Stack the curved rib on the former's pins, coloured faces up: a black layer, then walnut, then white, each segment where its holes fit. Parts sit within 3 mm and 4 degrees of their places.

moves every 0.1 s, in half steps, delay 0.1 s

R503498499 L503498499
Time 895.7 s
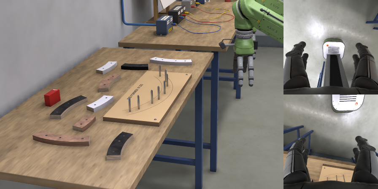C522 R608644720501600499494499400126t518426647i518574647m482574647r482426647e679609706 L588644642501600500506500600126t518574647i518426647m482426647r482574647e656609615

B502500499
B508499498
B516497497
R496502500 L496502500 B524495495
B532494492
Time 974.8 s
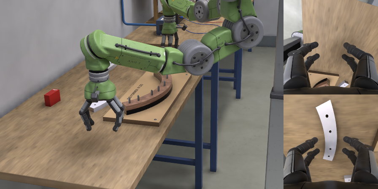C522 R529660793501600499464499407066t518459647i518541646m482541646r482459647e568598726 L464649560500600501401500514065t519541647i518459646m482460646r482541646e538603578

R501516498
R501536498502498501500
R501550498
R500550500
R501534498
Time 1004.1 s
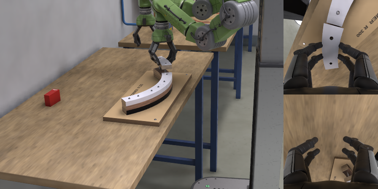C522 R500649793501600501598499483066t518459647i518541647m482541646r482460646e568602762 L517653724499600501404500473037t519526646i518473646m482473646r482526646e562611666

L501514498
L501516498
L501516498
L501520498
L501520498
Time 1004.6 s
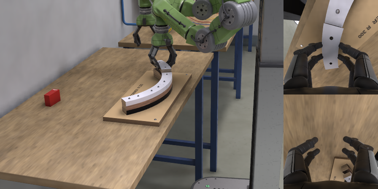C522 R500649792501600501598499483066t518459647i518541647m482541646r482460646e568602762 L517657724500600500404500473037t519526646i518473646m482473646r482526646e563614666

L502516497
L504510498
hold
L504504498
hold
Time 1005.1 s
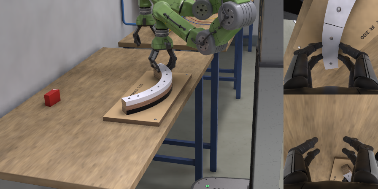C522 R500649792501600501598499483066t518459647i518541647m482541646r482460646e568602762 L517661724499600501404499473037t519526646i518473646m482473646r482526646e563615665

hold
L501504498t500486496i500521494m500521494r500479494
Lt499500500i500501500m500501500r500499500
Lt500501500i500499500m500499500r500501500
L501502498t500501500i500499500m500499500r500501500
L501494498t500501500i500499500m500499500r500501500
L502480497t500502500i500498500m500498500r500502500
L496456491t500509500i500491500m500492500r500509500
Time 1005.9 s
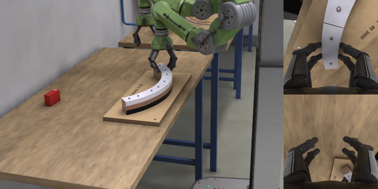C522 R500649793501600501598499483066t518459647i518541647m482541646r482460646e568602762 L517660724500600500404500473042t518529646i518470647m482470646r482529646e563615665

L489440479t500514500i500485500m500485500r500514500
L471442459t500514500i500486500m500486500r500514500
L455456439m500491500
L444474428i500497500r500505500
L441492424500500500500
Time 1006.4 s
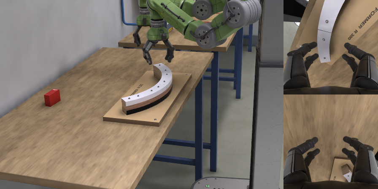C522 R500649793501600501598499483066t518459647i518541647m482541646r482460646e568602762 L511648716499600501404500473073t518544646i518455647m482456647r482543646e562608664

L444500423
L450500432
L462498448
L473498467
L485498482
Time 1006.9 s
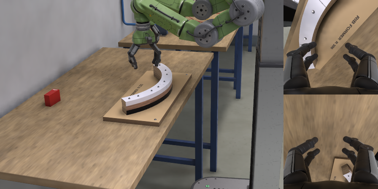C522 R500649792501600501598499483066t518459647i518541647m482541646r482460646e568602762 L496647698500600502404500473074t518545646i518455647m482455647r482545646e560606661

L494498491
L498498496
Re499502502 Le503486499
hold
hold
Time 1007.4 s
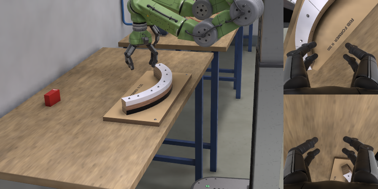C522 R500649792501600501598499483066t518459647i518541647m482541646r482460646e568603762 L494646695500600501404500473074t518545646i518455647m482455647r482545646e559605661

hold
hold
hold
hold
hold
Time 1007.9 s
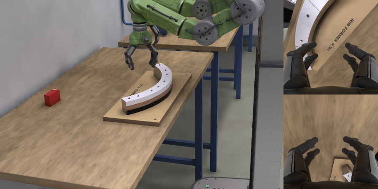C522 R500649792501600501598499483066t518459647i518541647m482541646r482460646e568603762 L494646696499600501404500473074t518545646i518455647m482455647r482545646e560604661

hold
hold
hold
hold
hold
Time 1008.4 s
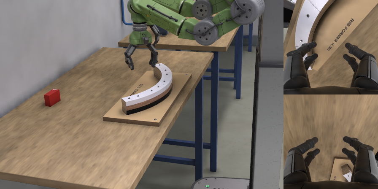C522 R500649792501600501598499483066t518459647i518541647m482541646r482460646e568603762 L494646696499600501404500473074t518545646i518455647m482455647r482545646e560604661

done
